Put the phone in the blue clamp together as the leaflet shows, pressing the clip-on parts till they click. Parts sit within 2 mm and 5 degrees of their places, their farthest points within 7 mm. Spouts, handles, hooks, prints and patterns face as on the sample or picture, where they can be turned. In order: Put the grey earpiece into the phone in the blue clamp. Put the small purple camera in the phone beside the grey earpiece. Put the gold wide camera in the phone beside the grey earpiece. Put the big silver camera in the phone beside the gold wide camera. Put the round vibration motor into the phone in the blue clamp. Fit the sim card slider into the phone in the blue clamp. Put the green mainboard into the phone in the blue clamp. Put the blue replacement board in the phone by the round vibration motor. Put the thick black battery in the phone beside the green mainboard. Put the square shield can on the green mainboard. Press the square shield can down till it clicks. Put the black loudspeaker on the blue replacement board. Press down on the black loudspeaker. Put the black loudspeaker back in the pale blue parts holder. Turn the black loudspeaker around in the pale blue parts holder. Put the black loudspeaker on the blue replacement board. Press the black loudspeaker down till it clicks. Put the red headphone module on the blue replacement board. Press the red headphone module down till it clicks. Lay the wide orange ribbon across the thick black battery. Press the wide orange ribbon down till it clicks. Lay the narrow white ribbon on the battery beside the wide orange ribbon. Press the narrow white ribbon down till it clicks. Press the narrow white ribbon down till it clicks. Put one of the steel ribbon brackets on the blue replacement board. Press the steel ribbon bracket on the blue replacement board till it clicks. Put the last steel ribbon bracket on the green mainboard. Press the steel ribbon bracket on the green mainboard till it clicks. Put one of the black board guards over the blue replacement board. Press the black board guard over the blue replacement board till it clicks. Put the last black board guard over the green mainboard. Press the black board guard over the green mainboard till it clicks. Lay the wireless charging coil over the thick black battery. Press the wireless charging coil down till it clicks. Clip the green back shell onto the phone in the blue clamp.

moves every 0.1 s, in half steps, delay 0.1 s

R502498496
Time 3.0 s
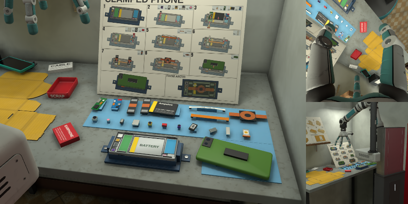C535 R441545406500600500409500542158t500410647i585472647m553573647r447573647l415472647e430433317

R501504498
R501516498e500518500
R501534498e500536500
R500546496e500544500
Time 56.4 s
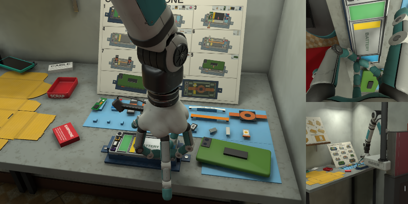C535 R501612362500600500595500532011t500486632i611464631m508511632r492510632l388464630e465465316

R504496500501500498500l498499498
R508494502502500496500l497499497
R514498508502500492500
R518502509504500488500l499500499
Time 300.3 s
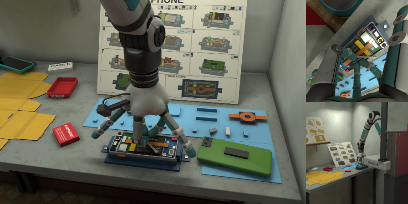C535 R491609373499600495533506594014t500485632i613463629m509512632r491512632l388463629e460467322

R502488496504560497500
R502488496505560498500
R502490496505554498500
R500492496504544497500
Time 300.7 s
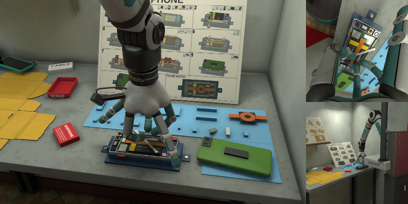C535 R491607372499600499570501572017t500484632i613463629m509513632r490514632l388463629e459465319

R501496498503526499500
hold
hold
hold
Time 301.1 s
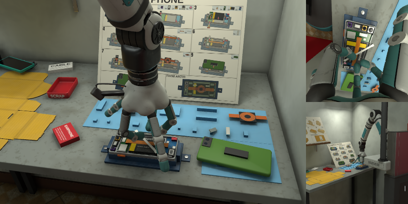C535 R491606372500600500580500560017t500484632i613463629m509513632r490514632l388463629e459464318

hold
R497512501500508500500
R495526502500514500500
R496528503500512500500
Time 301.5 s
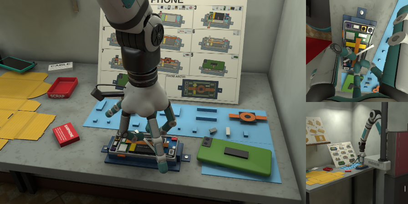C535 R491608373500600500583500556017t500484632i613463629m509513632r490514632l388463629e459464318

R498520499
R499510497500502500500
R499504497
hold
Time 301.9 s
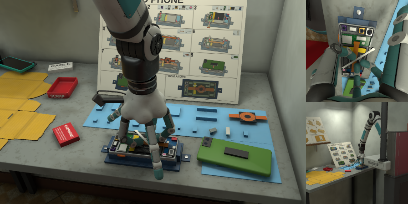C535 R490612373500600500585500553017t500484632i613463629m509513632r490514632l388463629e461467322

hold
Rt500502500m499498500r501498500
Rt500504500m498496500r503497500
Rt500504501
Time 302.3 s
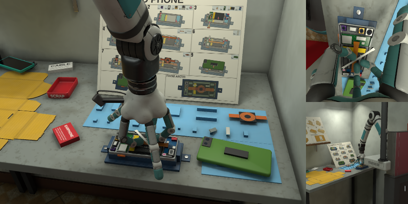C535 R490612373500600500585500553014t500486632i613463629m509512632r491512632l388463629e461467322

Rt500504501m497496500r503497501
Rt500504501m497496501r502497501
Rt500504500m497496500r503496500
Rt500505500m496496500r503496500
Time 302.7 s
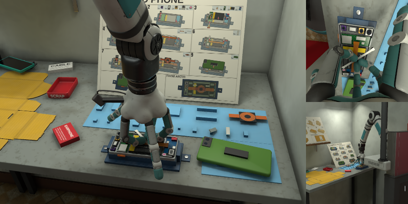C535 R490612373500600500585500553005t500490632i613463629m507508633r493509633l388463629e461467322

Rt500505500m495495501r504496500
Rt500499500m499500499r504496501
Rt500501499m498498498r502499499
Rt500503497i498501502m497498496r503499497l502501502
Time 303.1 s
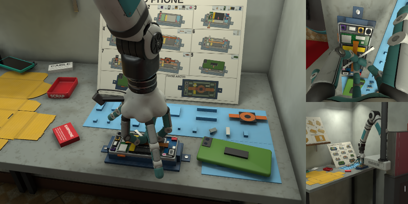C535 R491612373500600500585500553001t500491634i613463629m506506635r494506634l388463629e461467321

Ri496501504l503501503
Ri495502504r502499498l504502504
Ri496501504l505502504
Rl506502505
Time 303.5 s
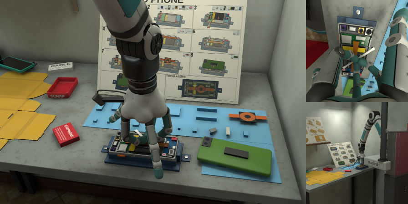C535 R491612373500600500585500553002t500492633i608465634m506507634r494507633l391465632e461467322

Rl505502504
hold
R499500497i499500501l503501502
R499498497
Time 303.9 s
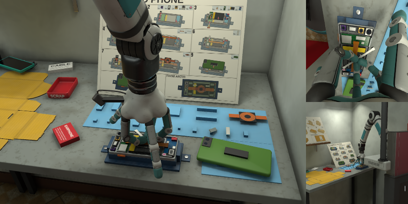C535 R490612373500600500585500553002t500492633i607465634m506507634r494507633l396467637e461467322

R499494497
R500490496
R502486496l501500501
R501484498
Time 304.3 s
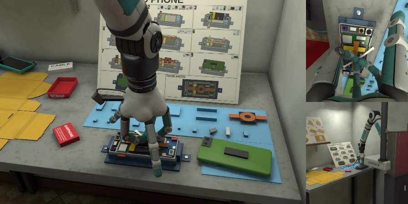C535 R490611373500600500585500553002t500492633i606465635m506507634r494507633l398467637e460466321

R500486500
hold
hold
hold
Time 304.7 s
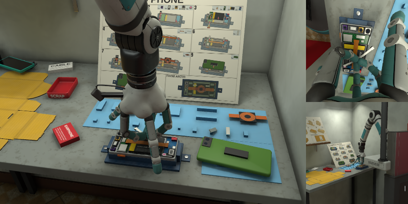C535 R490609373500600500585500553002t500492633i606465635m506507634r494507633l398467638e459465320

R501494498500484500500
R502492501500466500500
R503494504500450500500
R503498504500440500500
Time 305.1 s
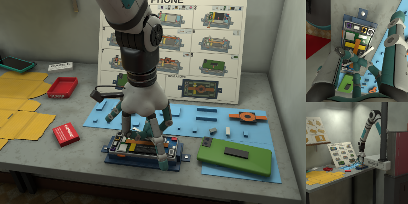C535 R491608374500600500571500571002t500492633i606465635m506507634r494507633l399467638e459465320

R503498504502436501500
R503498504502438501500
R504504502500446500500
R504510502500458500500
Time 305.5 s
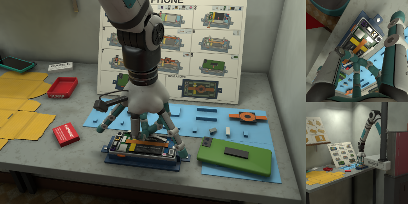C535 R491608375500600500537500593002t500492633i606465635m506507634r494507633l399467638e460465320

R502514501501478498500
R501514498
R499510497500500500500
hold
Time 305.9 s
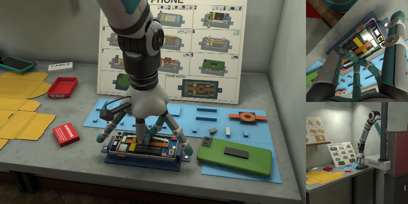C535 R491611375500600500523500597002t500492633i606465635m506507634r494507633l399467638e461467322

hold
hold
hold
R501500498500498500500
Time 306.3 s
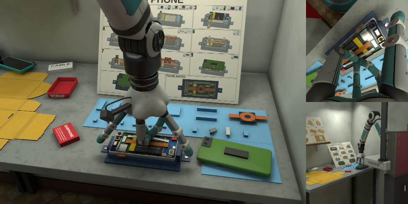C535 R491611375500600500524500597002t500492633i606465635m506507634r494507633l399467638e461467322

R502502496500496500500
hold
hold
hold
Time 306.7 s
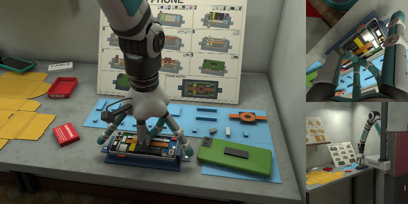C535 R492612375500600500522500598001t500493633i606465635m506506633r494507633l399467638e461467322

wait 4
R500500496
hold
hold
hold
R500498496500502500500
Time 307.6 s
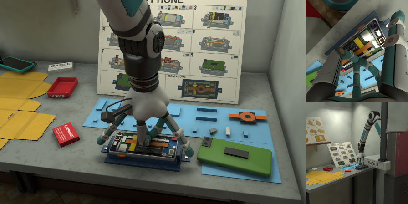C535 R492612375500600500522500598001t500493633i606465635m506506633r494507633l399467638e461467322

hold
hold
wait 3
R501500494500502500500
hold
